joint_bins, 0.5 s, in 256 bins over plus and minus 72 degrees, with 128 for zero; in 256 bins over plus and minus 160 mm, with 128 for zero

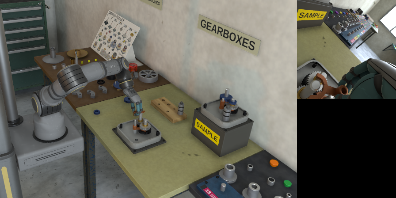R joints 86 47 98 122 -82 92 125, 403 -144 139, 4 0 -100, 5 -100 0, 12, tips 12 26 104, 20 50 105, 4 51 105. Torso joints 538. Base. Camera -259 -1198 947, 49 71 -51, 84 -54 6

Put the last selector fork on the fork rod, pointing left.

125 129 122 131 125 124 132 0 128 128 128 128 128 128 128 128 128 128 128 128 128
